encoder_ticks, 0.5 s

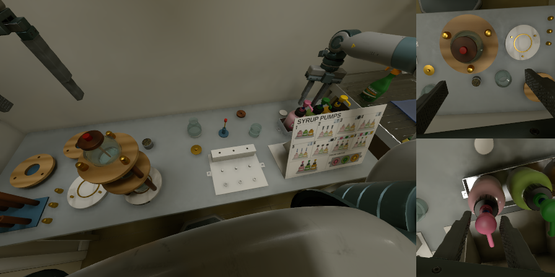R joints 106 72 -117 78 -78 85 30, 533 -631 996, -12 7 -99, -45 -89 0, 48. L joints 131 51 -99 118 -57 98 -113, 455 257 1281, 0 0 -100, 0 100 0, 128. Torso joints 773. Base. Head -15 55. Camera 125 -20 1487, 55 -15 -82, -26 -97 0
3248,2868,712,2936,1156,3018,2393,48,3535,2630,917,3391,1398,3163,765,128,773,0,0,2048,1877,2675

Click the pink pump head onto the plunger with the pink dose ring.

3306,2872,741,2922,1152,3107,2384,88,3535,2630,917,3392,1398,3163,765,128,774,0,0,2048,1876,2675
